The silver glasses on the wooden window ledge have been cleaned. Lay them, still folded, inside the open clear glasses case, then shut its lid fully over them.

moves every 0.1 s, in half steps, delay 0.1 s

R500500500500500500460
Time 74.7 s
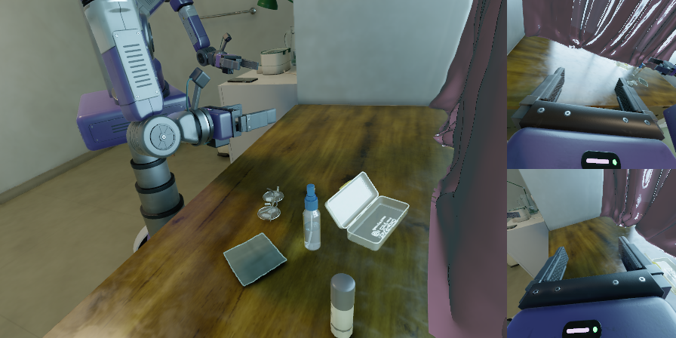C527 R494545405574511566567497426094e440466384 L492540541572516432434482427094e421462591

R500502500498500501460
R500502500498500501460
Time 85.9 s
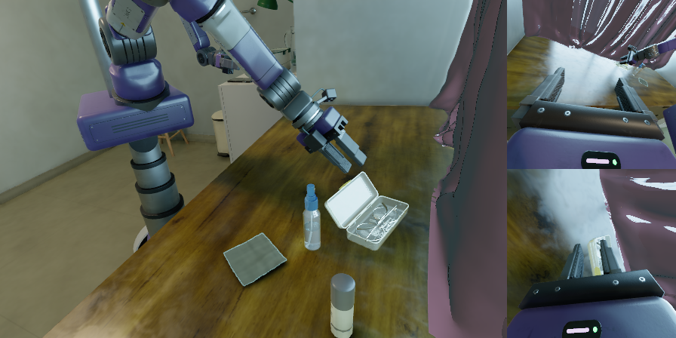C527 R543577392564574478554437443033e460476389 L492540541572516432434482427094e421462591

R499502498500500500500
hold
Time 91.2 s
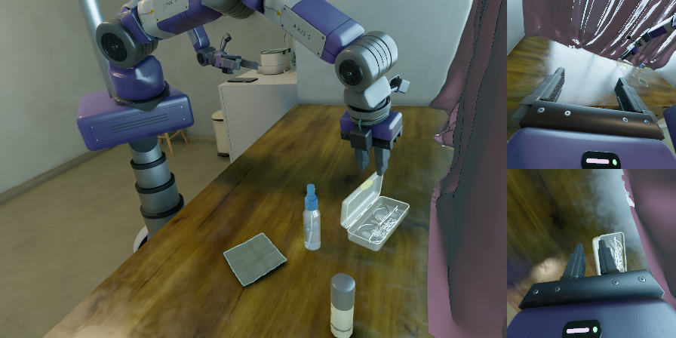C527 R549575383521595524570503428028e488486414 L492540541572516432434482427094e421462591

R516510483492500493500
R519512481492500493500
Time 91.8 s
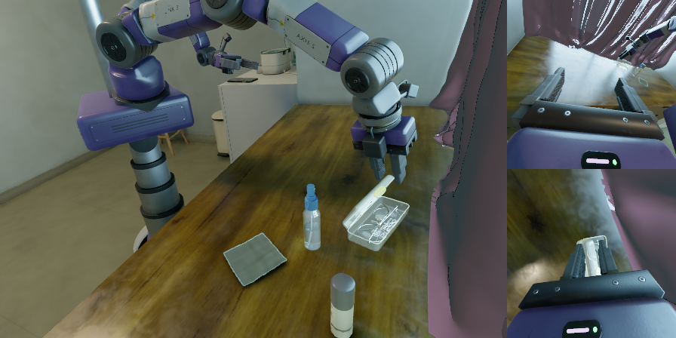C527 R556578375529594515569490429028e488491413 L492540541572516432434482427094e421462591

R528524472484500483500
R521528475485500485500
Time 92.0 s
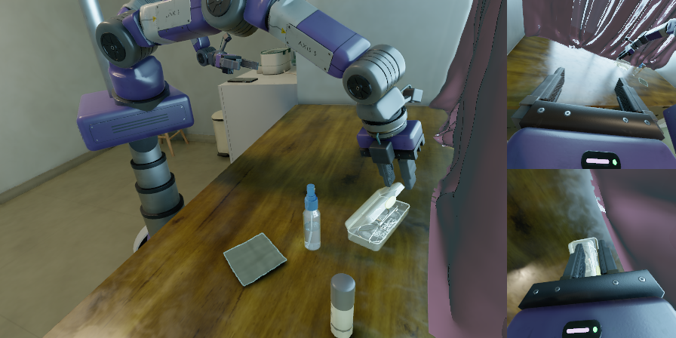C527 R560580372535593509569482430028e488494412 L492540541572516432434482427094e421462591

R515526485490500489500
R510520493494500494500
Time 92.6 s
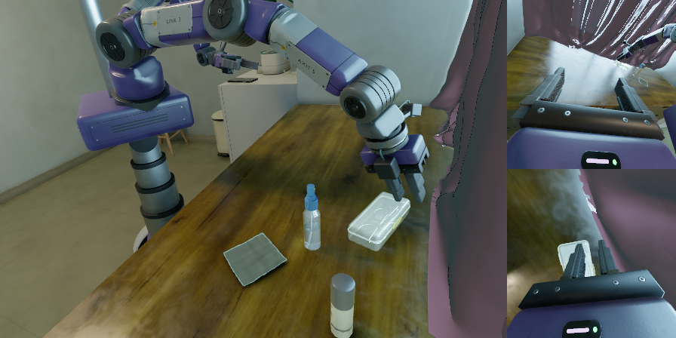C527 R563586369541591504567472431028e488499411 L492540541572516432434482427094e421462591

hold
R500502500
R500496500500500500540
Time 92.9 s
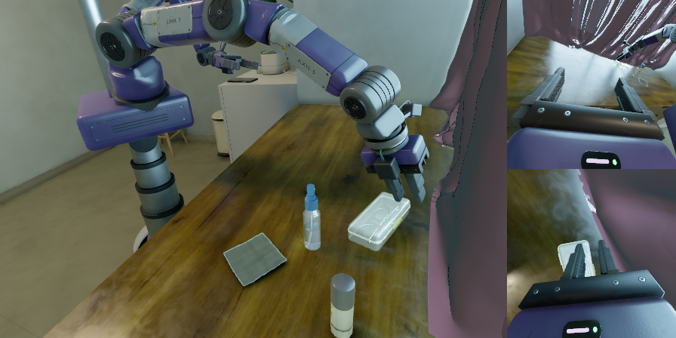C527 R563586369541591504567473431028e488499411 L492540541572516432434482427094e421462591

R496480502500500500540
R493460504500500500540
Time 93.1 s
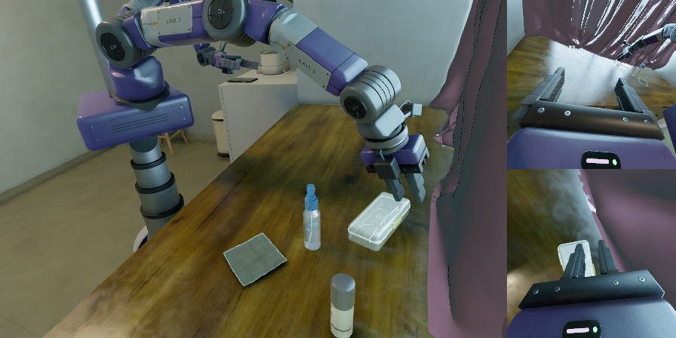C527 R563586369541591504567473431028e488499411 L492540541572516432434482427094e421462591

R488438507500500500540
R481426510500500500531
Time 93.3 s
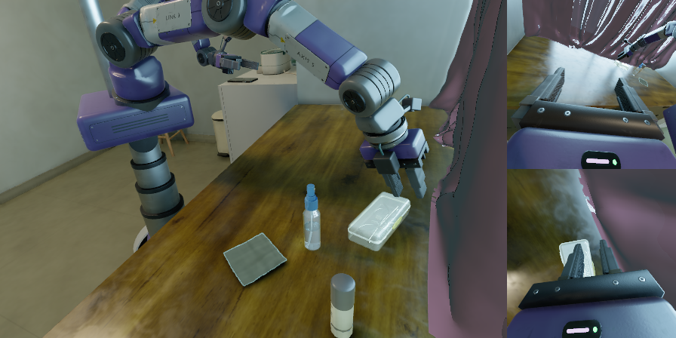C527 R562582369541591504567473431039e488494412 L492540541572516432434482427094e421462591

R479424511
R481434512
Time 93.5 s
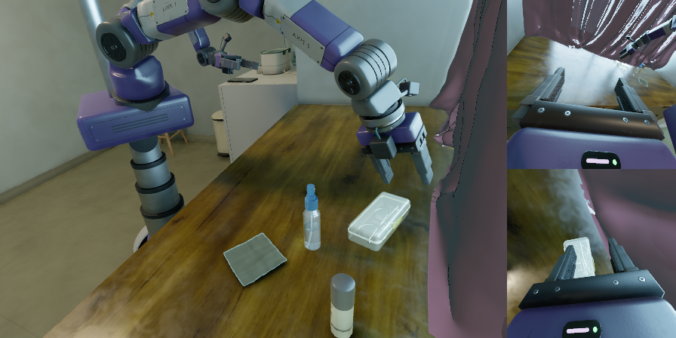C527 R560574370541591503567472431068e487485413 L492540541572516432434482427094e421462591

R489458508
R493480504
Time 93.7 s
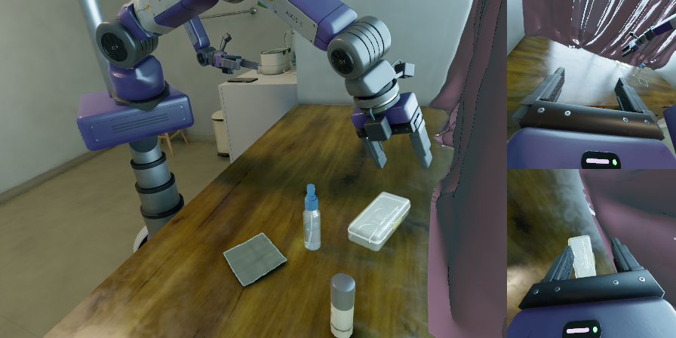C527 R558566372541591503567472431070e485477414 L492540541572516432434482427094e421462591

hold
R500498500
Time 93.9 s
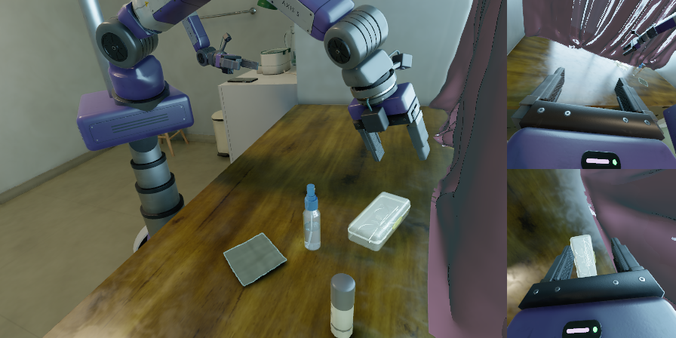C527 R557564372541591503567472431070e485475415 L492540541572516432434482427094e421462591

hold
hold
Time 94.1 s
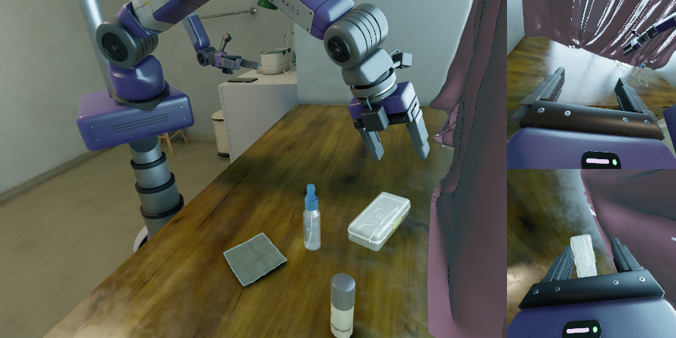C527 R557564372541591504567472431070e485475415 L492540541572516432434482427094e421462591

hold
hold
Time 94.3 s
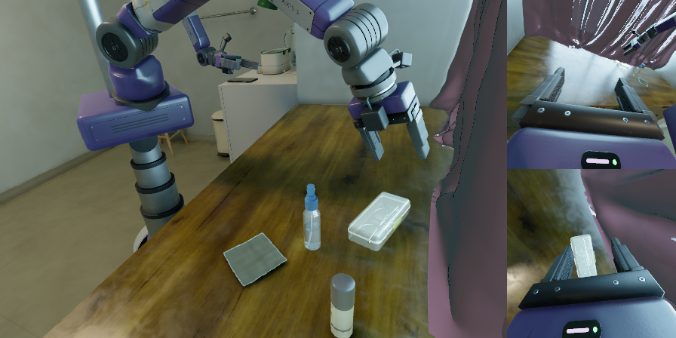C527 R557564372541591504567472431070e485475415 L492540541572516432434482427094e421462591

hold
hold
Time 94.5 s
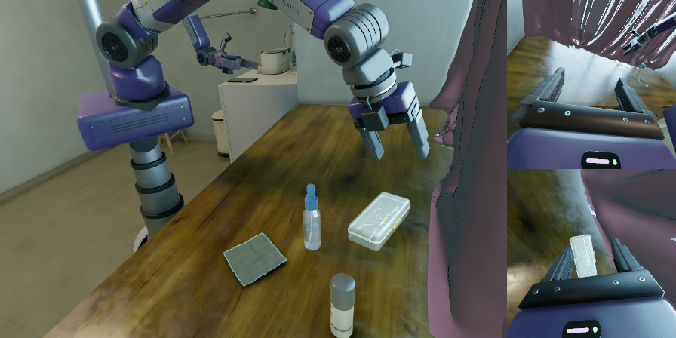C527 R557564372541591504567473431070e485475415 L492540541572516432434482427094e421462591

hold
hold
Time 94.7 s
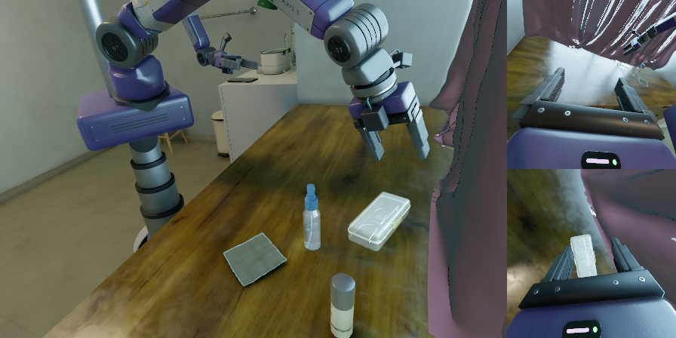C527 R557564372541591504567473431070e485475415 L492540541572516432434482427094e421462591

done
